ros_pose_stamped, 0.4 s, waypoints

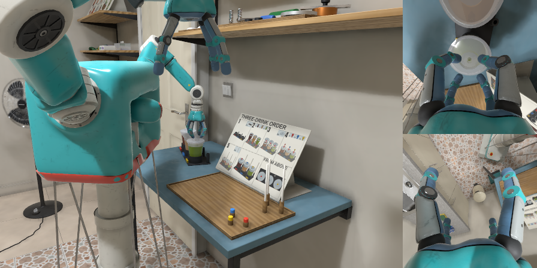R 301 -348 527, 0 0 -100, 54 84 0, 126, tips 0 -73 123, 72 0 123, 0 72 123, -72 0 123. L 198 619 150, -3 1 -100, 41 91 0, 44, tips 0 28 123, 29 0 123, 0 -29 123, -29 0 123. Base. Camera 374 -874 549, -10 96 -25, 99 10 0
right_pose: {position: {x: 0.3013, y: -0.3479, z: 0.5271}, orientation: {x: 0.281, y: 0.960, z: -0.001, w: 0.002}}
right_gripper: {position: 0.1261}
right_thumb: {thumb_x: 0.0000, thumb_y: -0.0726, thumb_z: 0.1232}
right_index: {index_x: 0.0724, index_y: 0.0000, index_z: 0.1233}
right_middle: {middle_x: 0.0000, middle_y: 0.0724, middle_z: 0.1233}
right_ring: {ring_x: -0.0724, ring_y: 0.0000, ring_z: 0.1233}
left_pose: {position: {x: 0.1979, y: 0.6189, z: 0.1495}, orientation: {x: -0.210, y: -0.978, z: -0.004, w: 0.014}}
left_gripper: {position: 0.0440}
left_thumb: {thumb_x: 0.0000, thumb_y: 0.0283, thumb_z: 0.1231}
left_index: {index_x: 0.0292, index_y: 0.0000, index_z: 0.1232}
left_middle: {middle_x: 0.0000, middle_y: -0.0291, middle_z: 0.1233}
left_ring: {ring_x: -0.0289, ring_y: 0.0000, ring_z: 0.1232}
base: {forward: 0.0000, left: 0.0000, turn_left: 0.000}

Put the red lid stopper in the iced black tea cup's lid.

right_pose: {position: {x: 0.3011, y: -0.3482, z: 0.5271}, orientation: {x: 0.281, y: 0.960, z: -0.001, w: 0.002}}
right_ring: {ring_x: -0.0723, ring_y: 0.0000, ring_z: 0.1233}
left_pose: {position: {x: 0.2224, y: 0.5534, z: 0.1597}, orientation: {x: -0.234, y: -0.972, z: -0.004, w: 0.014}}
left_gripper: {position: 0.0114}
left_thumb: {thumb_x: 0.0000, thumb_y: 0.0109, thumb_z: 0.1166}
left_index: {index_x: 0.0053, index_y: 0.0000, index_z: 0.1134}
left_middle: {middle_x: 0.0000, middle_y: -0.0051, middle_z: 0.1135}
left_ring: {ring_x: -0.0049, ring_y: 0.0000, ring_z: 0.1134}
base: {forward: 0.0000, left: 0.0001, turn_left: 0.000}
